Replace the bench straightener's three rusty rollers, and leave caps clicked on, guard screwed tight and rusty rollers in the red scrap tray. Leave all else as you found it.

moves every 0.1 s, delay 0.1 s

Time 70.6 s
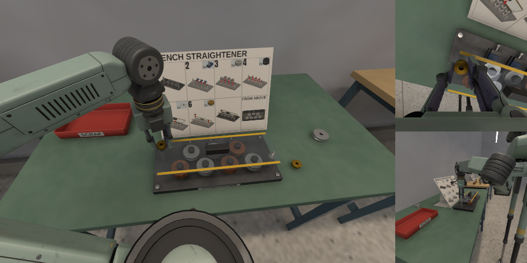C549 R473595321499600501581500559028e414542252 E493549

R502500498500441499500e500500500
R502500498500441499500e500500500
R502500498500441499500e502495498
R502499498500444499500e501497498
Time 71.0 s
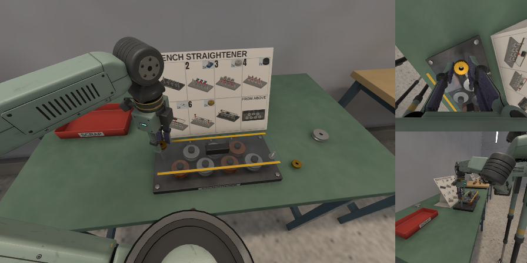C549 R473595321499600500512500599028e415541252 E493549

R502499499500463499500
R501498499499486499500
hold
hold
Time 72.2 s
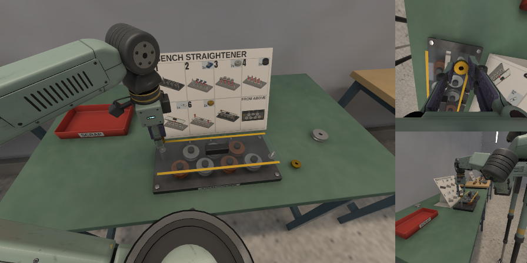C549 R471589321500600500475500597028e415539251 E493549

R463520516500529500500
R460529517500533500500
R463535516501533501500e493522495
R470542513500534501500e495518495
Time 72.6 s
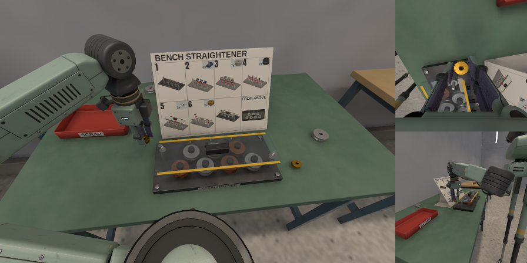C549 R457598328501600499515500599028e411552252 E493549

R479543509501531501500
R489537504501525501500
R496527502501517501500
R500516500501509501500
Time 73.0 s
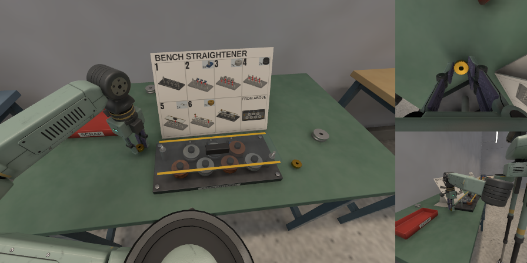C549 R449613331500600500552500586028e409561251 E493549

R500509500500503500511
hold
hold
hold
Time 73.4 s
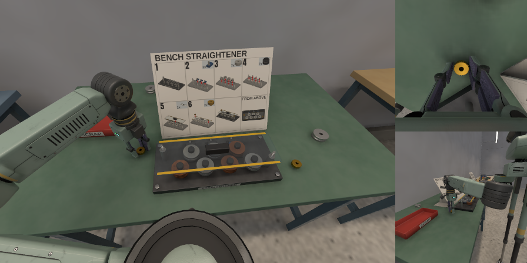C549 R449617331500600500556500583037e408563251 E493549

hold
hold
R500490500
R501478500500503500500
R504466499500515500500
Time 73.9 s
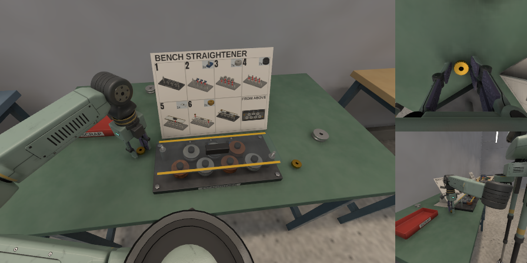C549 R449616331500600500556500583039e408563251 E493549

R508459498500528500500e504478502
R517459497500537500500e506473505
R526463495500540500500e506479510
R535471493500541500500e506484514
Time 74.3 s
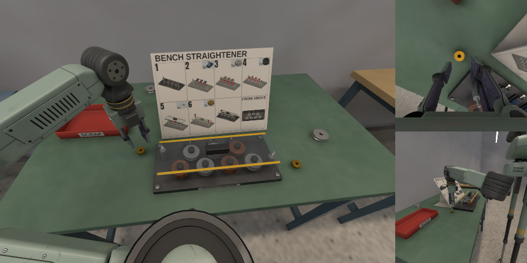C549 R453600330500600500580500560039e410554252 E493549

R540477492500541500500e508480515
R543483492499541500500e507485520
R546487491499542500500
R546490491499541499500
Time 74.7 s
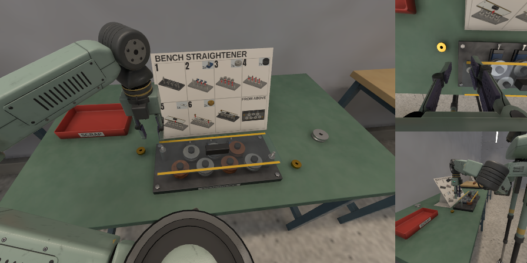C549 R471589327499600500600501498039e413547261 E493549

R547490491500541499500
R547490491500541499500
R547491491500541500500
R546492491499541500500e518495540
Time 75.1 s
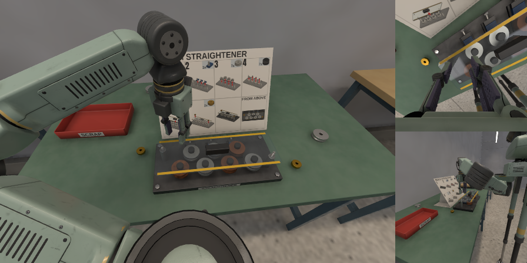C549 R487586323500600501586500449039e416548272 E493549

R546493491499541500500e521486534
R546498491499540499500e522489534
R543503491500538499500
R531511494500531499500
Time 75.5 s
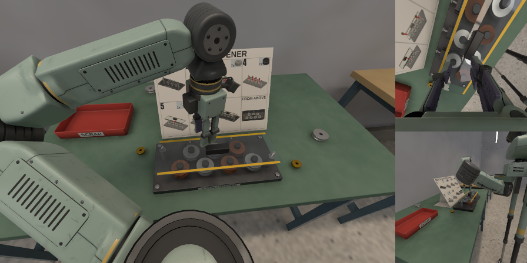C549 R506583319499600500544500410039e425543288 E493549

R518515497500523499500
R507511499500512499500
hold
R500500500500500500500
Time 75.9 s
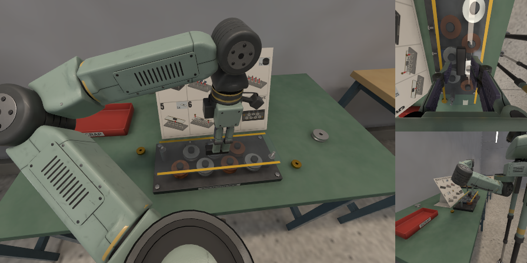C549 R515588317500600500511500401039e430547297 E493549

hold
R499501500
R499506500500500500500
R499512500
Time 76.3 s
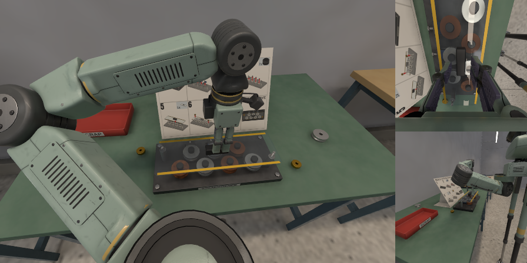C549 R515588317500600500511500401039e430548297 E493549

R499518500
R500520500
R500516500
R500509500
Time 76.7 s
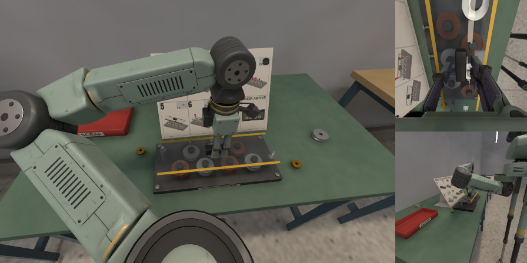C549 R515595317500600500511500401039e429551297 E493549

hold
hold
hold
R500500500500500500473
hold
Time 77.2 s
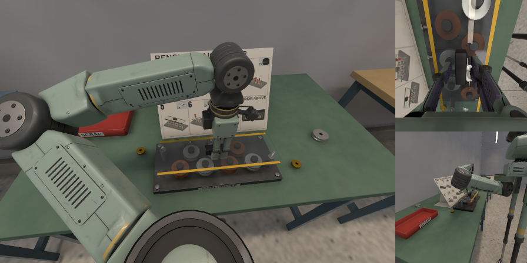C549 R515596317500600500511500401039e428552297 E493549

hold
hold
hold
hold
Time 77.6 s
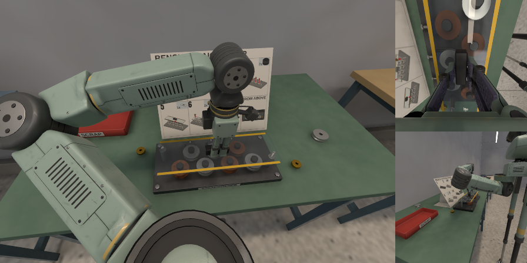C549 R515596317500600500511500401022e428552297 E493549

hold
hold
hold
hold
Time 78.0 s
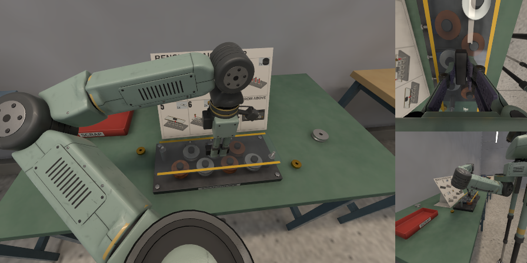C549 R515596317500600500511500401022e428552297 E493549

R500490500
R500480500
R497469498
R491464496
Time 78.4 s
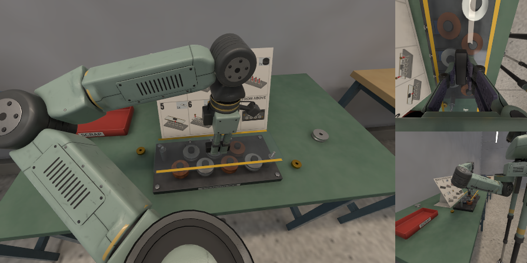C549 R515591317500600500511500401022e429550297 E493549

R477469490e486488473
R463480483e476492455
R454493479e469499441
R449500478e470499428
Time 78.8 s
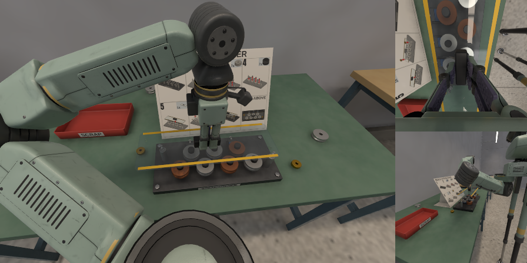C549 R501581311501600501511501401022e420546280 E493549

R448505480e475501424
R447507480e482501420
R446508483e490502421
R446508484e497503424
